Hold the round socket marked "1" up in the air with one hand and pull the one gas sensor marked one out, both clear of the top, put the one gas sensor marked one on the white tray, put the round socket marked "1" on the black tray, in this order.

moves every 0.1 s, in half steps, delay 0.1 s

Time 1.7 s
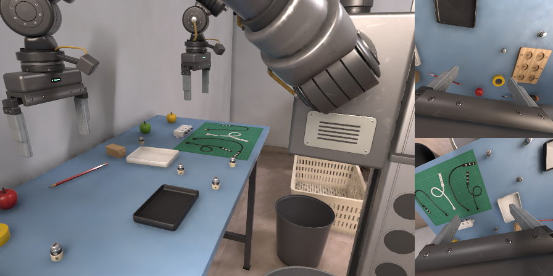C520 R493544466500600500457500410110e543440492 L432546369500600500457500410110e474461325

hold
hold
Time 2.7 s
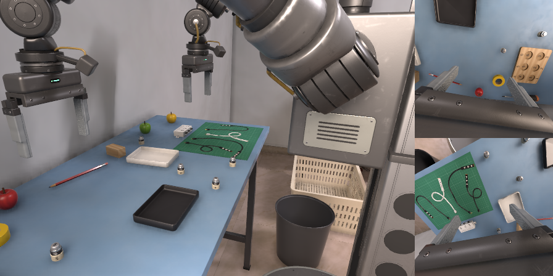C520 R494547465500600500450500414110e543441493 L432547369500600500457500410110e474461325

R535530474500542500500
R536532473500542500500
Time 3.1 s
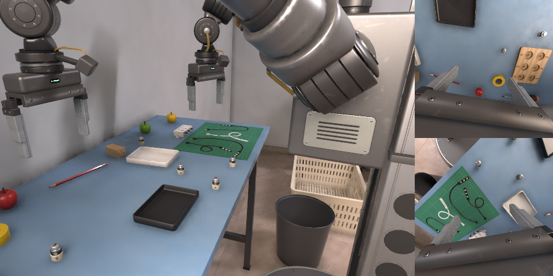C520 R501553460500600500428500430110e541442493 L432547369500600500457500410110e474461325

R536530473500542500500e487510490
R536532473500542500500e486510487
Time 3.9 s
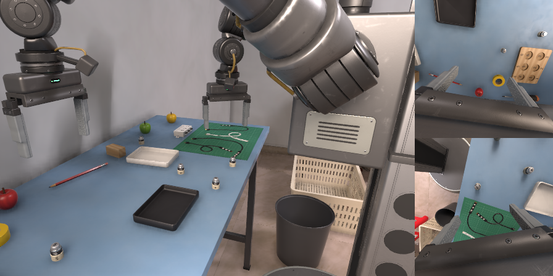C520 R515566449500600501402500480110e534448488 L432547369500600500457500410110e474461325

R530550478500532500500
R520538485500522500500e471536493
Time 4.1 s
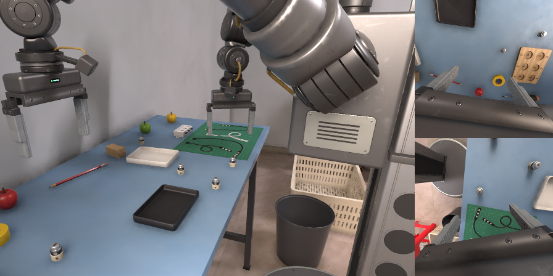C520 R518571447500600501400500494110e531451485 L432547369500600500457500410110e474460325

R510522493498512501500
hold
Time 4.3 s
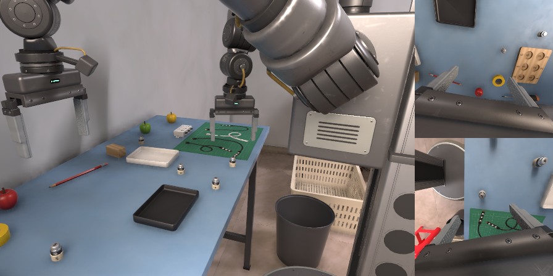C520 R520574445500600501400500500110e528454483 L432547368500600500457500410110e474461325

hold
hold
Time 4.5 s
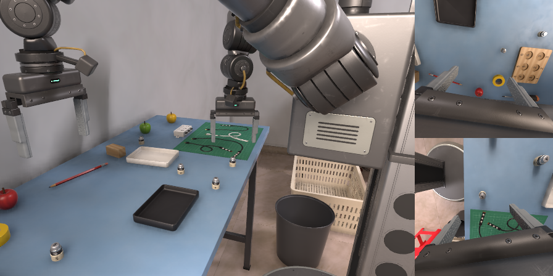C520 R520575446500600500400500501110e527456484 L432547369500600500457500410110e474461325

hold
R498504481500500500460
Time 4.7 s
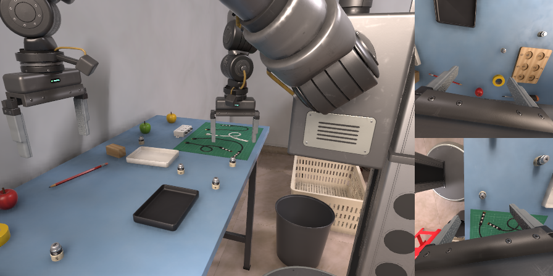C520 R520575445500600500400500501110e527456484 L432547369500600500457500410110e474461325

R497510467500500500460e482520477
R497524462500500500460e469542483
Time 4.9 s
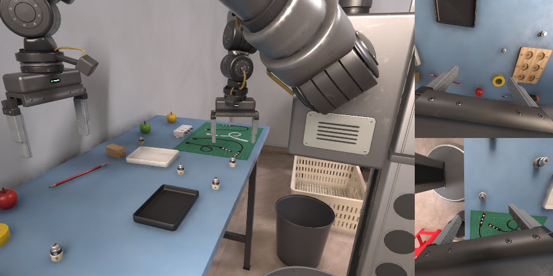C520 R520575444500600500400500501099e527456483 L432547369500600500457500410110e474461325

R497534473500500500460e463556496
R498540486500500500466e467554499
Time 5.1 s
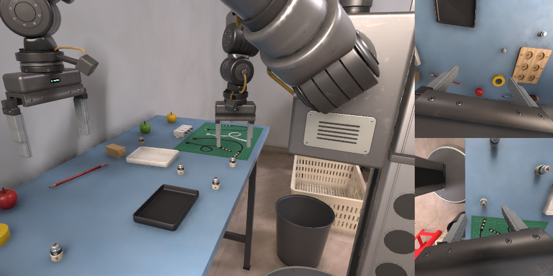C520 R520578440500600500400500501071e524459481 L432547368500600500457500410110e474460325

R499534494e473548503
R502522499e483530505
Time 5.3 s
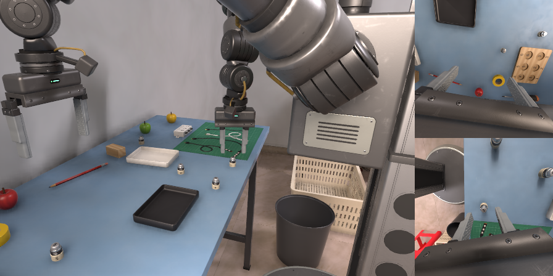C520 R520582439500600500400500501044e520465481 L431547369500600500457500410110e474461325

Re493514505
hold
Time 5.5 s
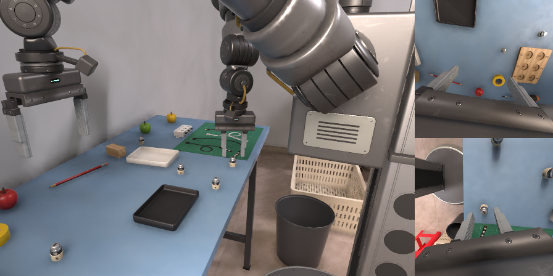C520 R520584439500600500400500501043e518469482 L432547369500600500457500410110e474461325

hold
hold
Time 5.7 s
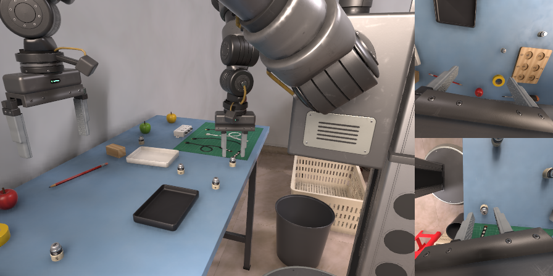C520 R520584439500600500400500501043e518469482 L432547369500600500457500410110e474461325

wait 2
R500510500500500500495
R500520500500500500490
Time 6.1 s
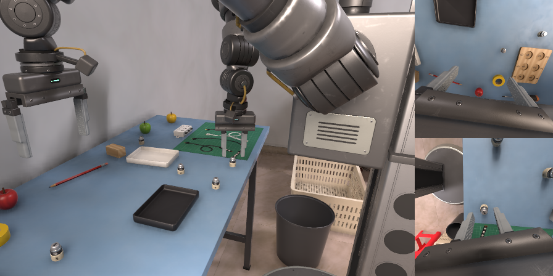C520 R520584439500600500400500501043e518469482 L432547369500600500457500410110e474461325

R500526500
R500522500e487528506
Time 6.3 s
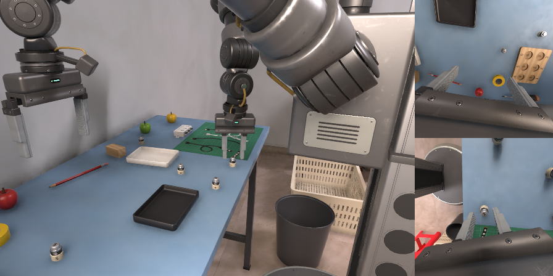C520 R520586439500600500400500501034e517471481 L432547369500600500457500410110e474461325

R501514502e490522507
Re494512507
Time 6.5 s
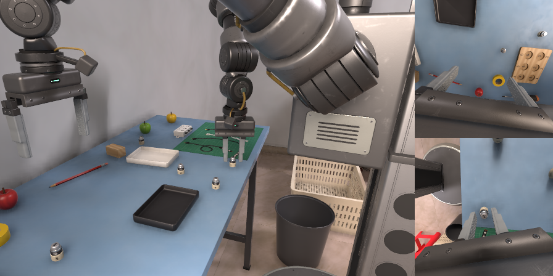C520 R520588438500600500400500501033e516473481 L432547369500600500457500410110e474461325

hold
R502500499500500500466
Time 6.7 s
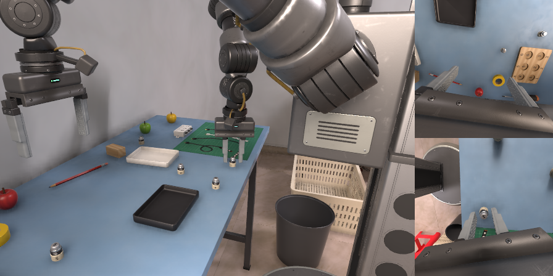C520 R520588439500600500400500501033e515475482 L432547369500600500457500410110e474460325

hold
hold
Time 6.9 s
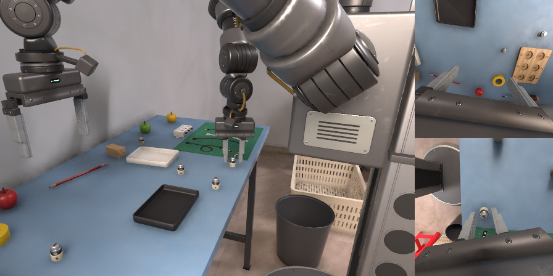C520 R520588439500600500400500501033e515475482 L432547369500600500457500410110e474460325

hold
hold
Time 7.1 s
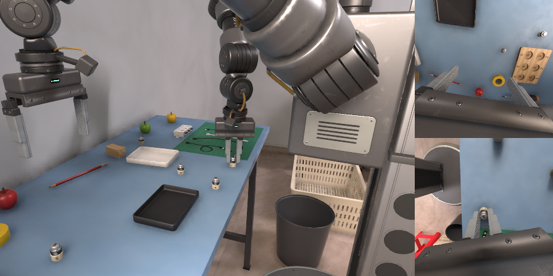C520 R520588439500600500400500501018e515475482 L432547369500600500457500410110e474461325

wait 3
R500472500 L507498510509504501497
R497444499 L514498522519508498491
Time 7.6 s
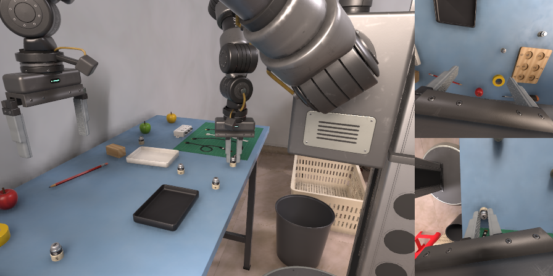C520 R520588439500600500400500501018e515475482 L432547369500600500457500410110e474461325

R488418497493500503500 L521496534530510498500
R478412494483500507500 L526494541536512498489
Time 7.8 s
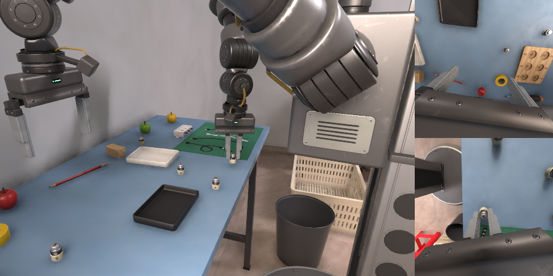C520 R520584439500600500400500501018e517471483 L433547371500600505455505411106e474461322

R465428493473500514500 L527494547539514499500
R456452493466500517500e531492593 L528494549540516498494
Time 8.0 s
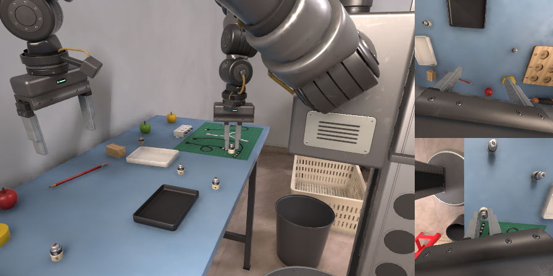C520 R518575438498600495400498501018e521465489 L435546374501599517452515414095e475464317

R450470491462500518500e522518597 L528494549540516496500
R448470490460500519500e522530602 L528494549540516496494
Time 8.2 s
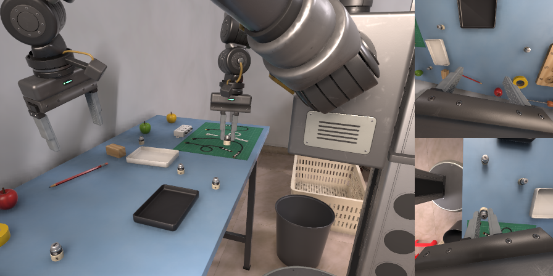C520 R514570437492599485400492501018e524463497 L438546379503596529448526419089e476468311

R450470489460500519500e520538598 L527492547540516498500
R450468491460500519500 L529492546540514498494
